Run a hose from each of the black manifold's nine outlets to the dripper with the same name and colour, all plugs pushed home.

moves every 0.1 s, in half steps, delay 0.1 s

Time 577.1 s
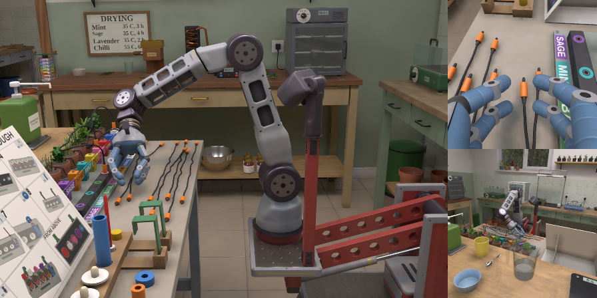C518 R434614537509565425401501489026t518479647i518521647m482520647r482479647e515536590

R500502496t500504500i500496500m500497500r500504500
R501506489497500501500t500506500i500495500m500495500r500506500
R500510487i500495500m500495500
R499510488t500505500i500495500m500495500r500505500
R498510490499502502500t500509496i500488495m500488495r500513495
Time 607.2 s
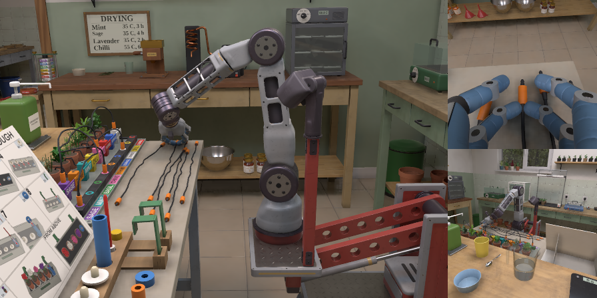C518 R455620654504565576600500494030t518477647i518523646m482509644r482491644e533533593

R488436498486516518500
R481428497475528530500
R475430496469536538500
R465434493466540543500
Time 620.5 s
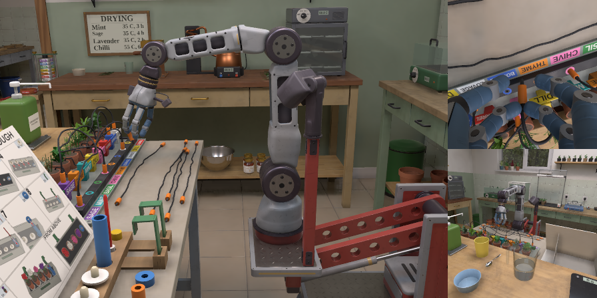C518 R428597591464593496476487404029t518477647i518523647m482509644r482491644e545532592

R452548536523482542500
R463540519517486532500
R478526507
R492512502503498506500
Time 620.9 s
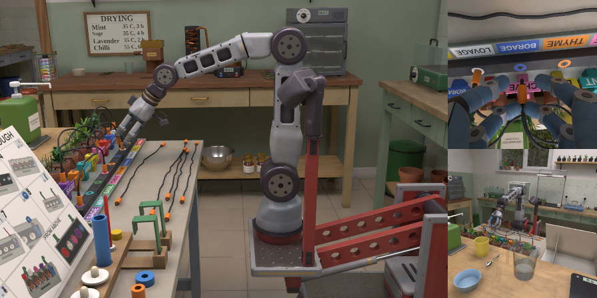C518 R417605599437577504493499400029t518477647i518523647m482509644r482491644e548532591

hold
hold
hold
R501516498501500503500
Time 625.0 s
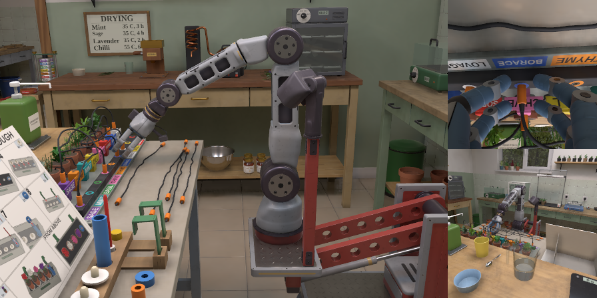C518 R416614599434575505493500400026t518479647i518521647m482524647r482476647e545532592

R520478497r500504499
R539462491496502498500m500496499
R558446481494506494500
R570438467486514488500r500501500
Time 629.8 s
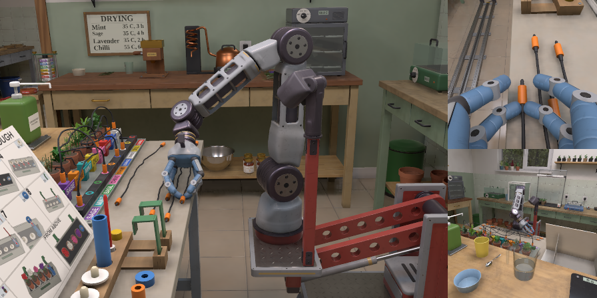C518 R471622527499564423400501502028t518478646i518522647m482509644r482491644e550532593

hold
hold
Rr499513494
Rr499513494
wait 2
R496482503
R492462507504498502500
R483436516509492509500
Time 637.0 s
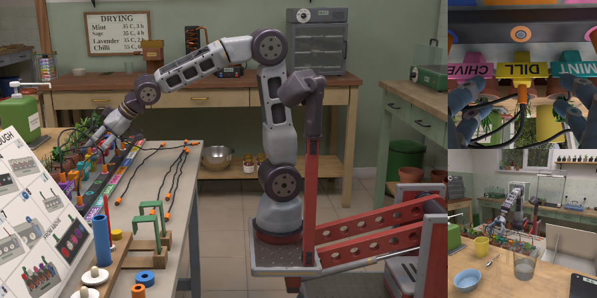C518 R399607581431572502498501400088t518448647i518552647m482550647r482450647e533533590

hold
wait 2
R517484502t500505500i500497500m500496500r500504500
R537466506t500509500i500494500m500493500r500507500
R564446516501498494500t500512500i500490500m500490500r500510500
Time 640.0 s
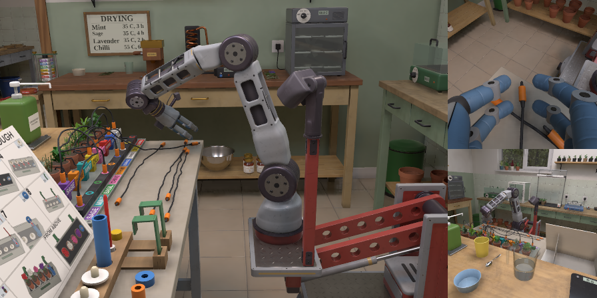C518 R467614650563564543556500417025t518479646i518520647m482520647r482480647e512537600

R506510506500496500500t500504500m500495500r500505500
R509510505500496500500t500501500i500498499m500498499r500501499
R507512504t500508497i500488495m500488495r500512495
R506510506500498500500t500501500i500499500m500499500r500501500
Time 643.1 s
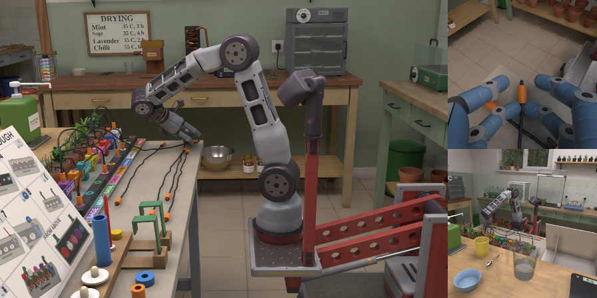C518 R469617652561565545559501419029t518477646i518522646m482508644r482490644e515536600

R473420490488518544500
R464426487485522558500
R452434484484524564500
R443442479483524566500
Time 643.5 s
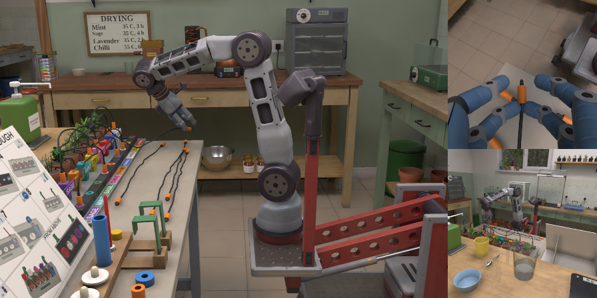C518 R464605650545582534549509413029t518477646i518522646m482508644r482490644e524534598

R433458478481526565500
R428470478480526567500
R422484477480524567500
R420494476482524568500
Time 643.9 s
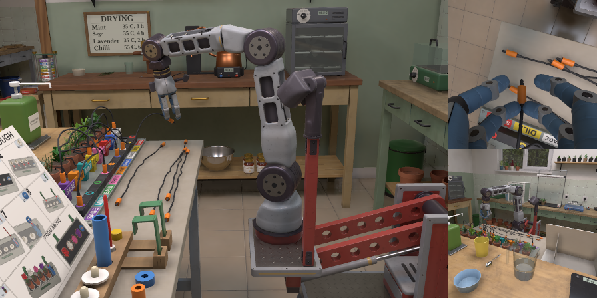C518 R448595644503599516523515404029t518477646i518522646m482508644r482490644e534533596

R416510476482524568500
R415522477483524566500
R417538481482524563500
R424546485485522558500
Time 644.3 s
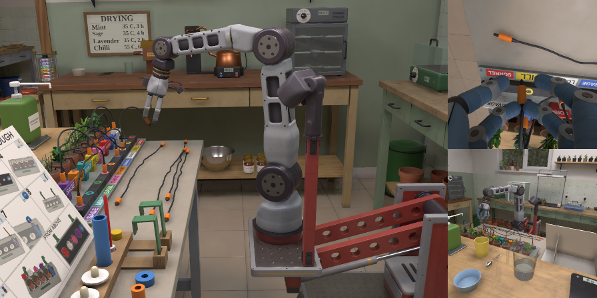C518 R430597639461592508501509400029t518477646i518522646m482508644r482490644e540532593

R441546491489518546500
R460538495491512534500
R480524499494506520500
R494512499
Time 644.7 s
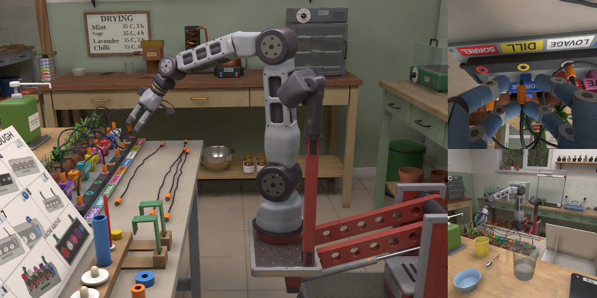C518 R418605638437577507488499401029t518477646i518522646m482508644r482490644e540532593

hold
hold
hold
R499520497504500502500
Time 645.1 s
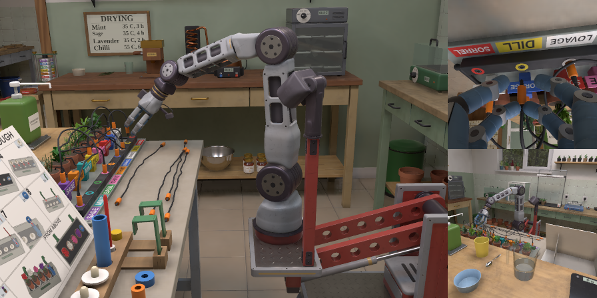C518 R418605637436576507488499401029t518477646i518522646m482508644r482490644e540532593

R499536497505500503500
R498536499
R498522499
R498518499
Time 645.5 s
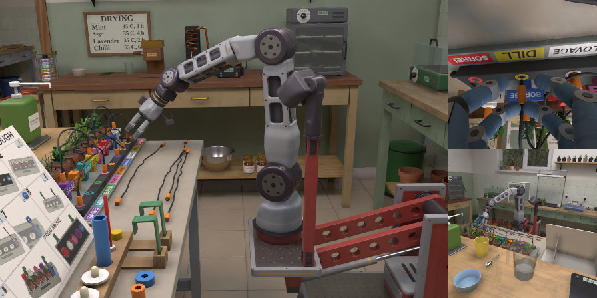C518 R418611637435575509488501401029t518477646i518522646m482508644r482490644e540532594

R500516500
R500510500
hold
hold
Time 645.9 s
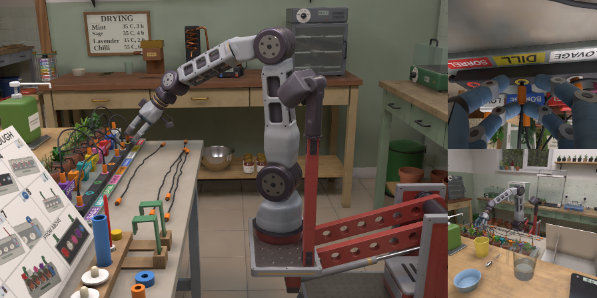C518 R418613637434575509488501401029t518477646i518522646m482508644r482490644e539532594

hold
R497512501
R496518500
R496524500
R498526499
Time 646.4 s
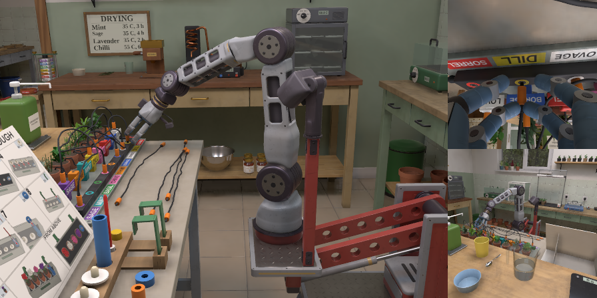C518 R417614637434575509488501401029t518477646i518522646m482508643r482490644e538532594

R500532500
R500536500
hold
R500526500
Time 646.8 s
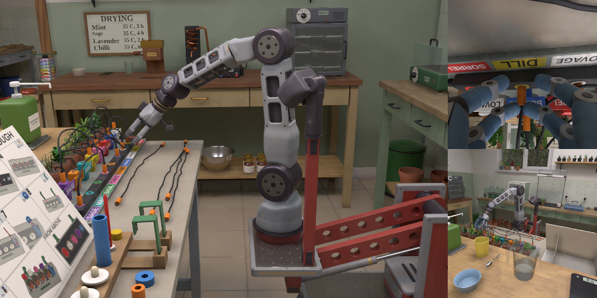C518 R417615637433574509488501401029t518477646i518522646m482508642r482490643e538532594

hold
hold
R500510500
R500498500
R500496500
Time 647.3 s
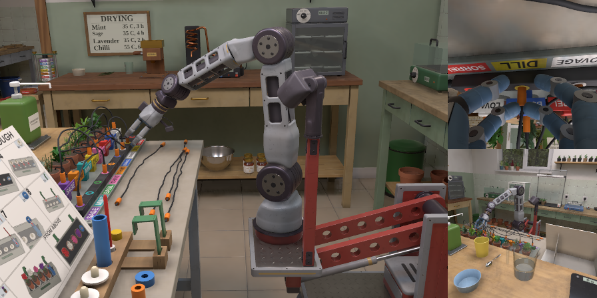C518 R417615637433574509488501401029t518477646i518522646m482508643r482490643e538532594

hold
R500498500
hold
hold
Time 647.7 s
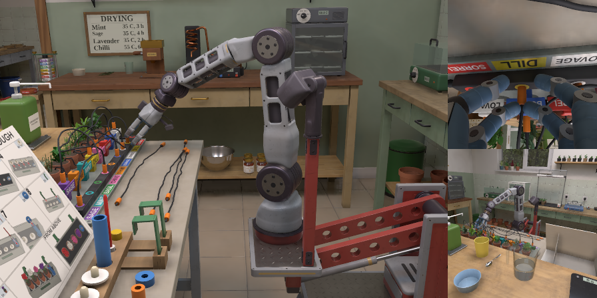C518 R417615637435575508488501401029t518477646i518522646m482508643r482490644e538532595

Rt500502500i500498500m500515503r500487503
Rm500518504r500485503
Rm500520504r500484503
Rm500508501r500494501
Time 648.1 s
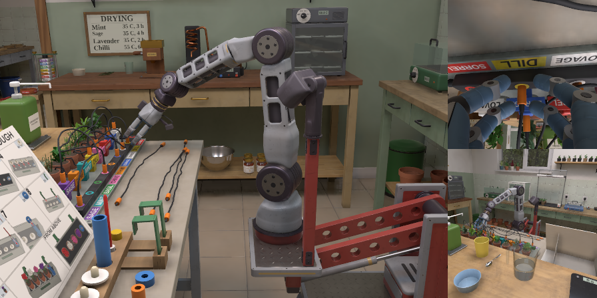C518 R417615637435575508488501401026t518479646i518521646m482519646r482480646e538532595

R508490498m500499500r500501500
R522474493
R539454478497502496500m500496500r500503500
R554440458494506494500
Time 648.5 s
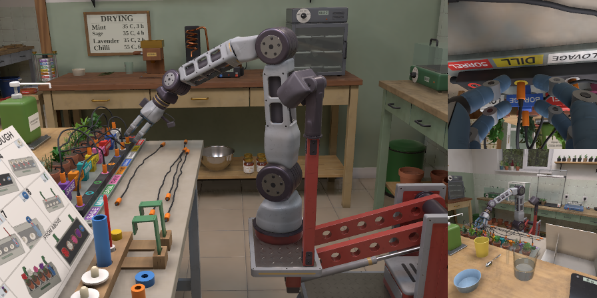C518 R420611636435575509488501401025t518479646i518520646m482522647r482478647e540532593

R557432431486512488500
R554436406475520480500
R542446387466528471500
R532458376458536464500
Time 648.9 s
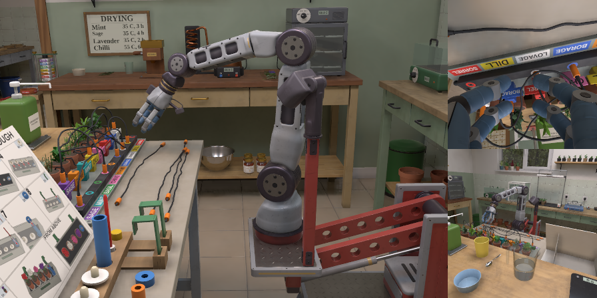C518 R431599621443582505477490403025t518479646i518520646m482520647r482479647e554533588

R519470370455538460500
R511480368454538459500
R503490366451538460500
R498498368451540460500
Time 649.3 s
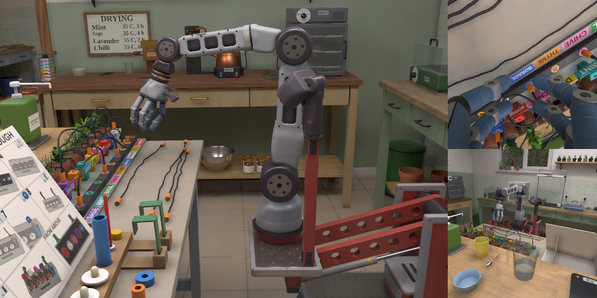C518 R436593592469594489444472422025t518479646i518520646m482520647r482479647e550532591

R495504368451540460500
R492510371451538460500
R488518374451538460500
R485524374451538460500
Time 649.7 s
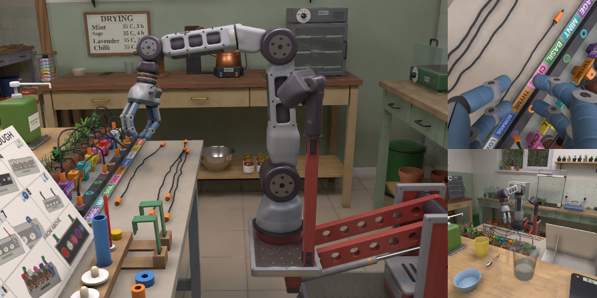C518 R435594566488593465418471450025t518479646i518520646m482520647r482479647e537532591

R482532377451538460500
R481540381451540460500
R479552389453538461500
R482562402455536465500
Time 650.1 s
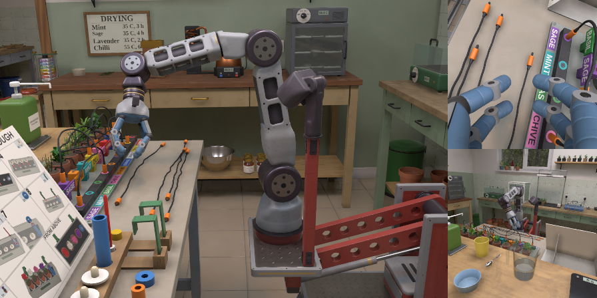C518 R433600545498581442404482479025t518479646i518520646m482520647r482479647e529533590

R482568427463532471500
R488564455471526478500
R491548479481516485500
R495526493
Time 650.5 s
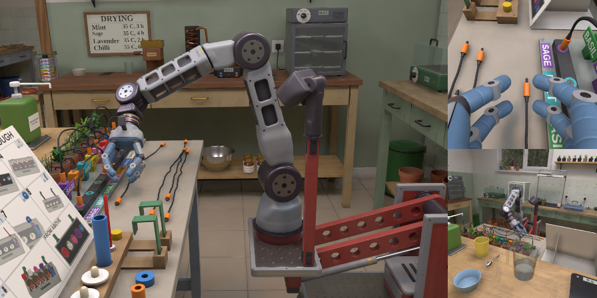C518 R431612531499567425400499501025t518479646i518520646m482520647r482479647e520535589

hold
hold
hold
R498504495t500503500i500497500m500496500r500504500
R498508490498502499500t500505500i500496500m500494500r500506500
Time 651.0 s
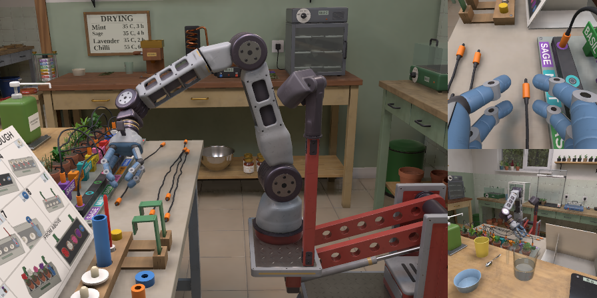C518 R430614530498565424400500502024t518480646i518520646m482520647r482480647e517535589

R498512487i500496500
R497510489t500505500i500496500m500495500r500505500
R496510491t500503499i500496499m500494498r500505498
R498510492t500513494i500481492m500480491r500520491
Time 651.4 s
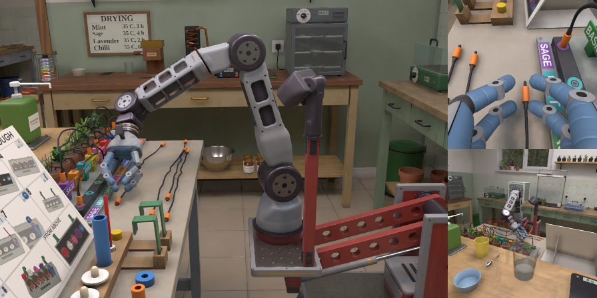C518 R430616528498564423400501503015t518485646i518516646m482514647r482485647e516536588

R497512494t500501500i500498500m500499500r500501500
R498512495t500505499i500493498m500493498r500507498
R498516495t500495503i500507504m500507503r500493503
R500520496r500495502
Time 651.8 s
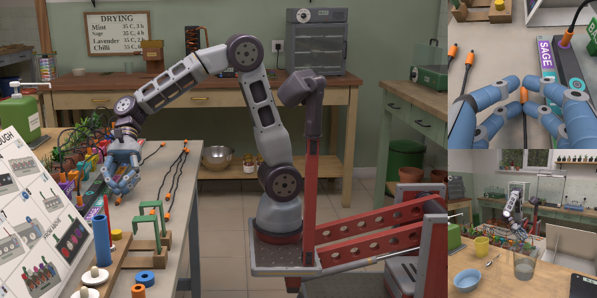C518 R429618527498564423400501503001t518491645i518508644m482507645r482492645e515536587

R500522496
R499516497
R499510497
R500504500
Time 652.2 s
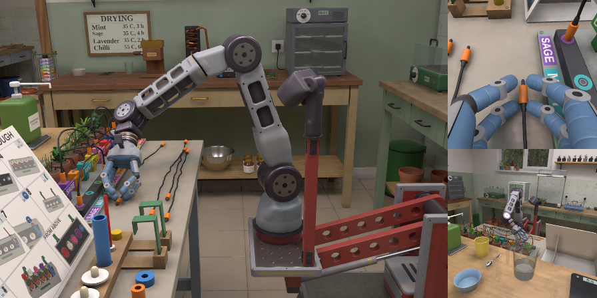C518 R429621526498564423400501503009t518487646i518513647m482512646r482487647e513537587

hold
Rm500502500
hold
Rt500490500i500510500m500483491r500517491
Rm500481491r500519491
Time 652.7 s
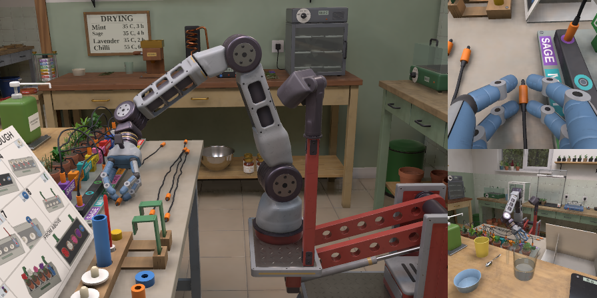C518 R429622526498564423400500503013t518485646i518514647m482511645r482489645e513537587

Rm500483492
Rr500514493
Rm500486493
hold
hold
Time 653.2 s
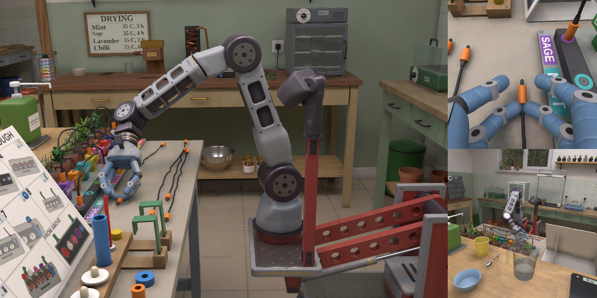C518 R429622526498564423400501503029t518477646i518523647m482509644r482491644e513537587

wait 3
R500490500
R500476500501498503500
R500458500507492508500
R500448500516484517500
R497438501526474527500
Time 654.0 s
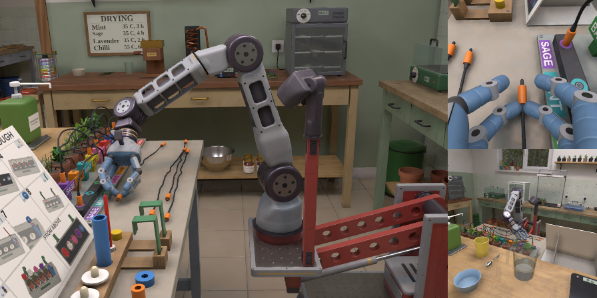C518 R429616526498567425400497500029t518477646i518523647m482509644r482491644e516536587

R496438503536464535500
R495440504540460539500
R492442507540460539500
R488446510540460539500
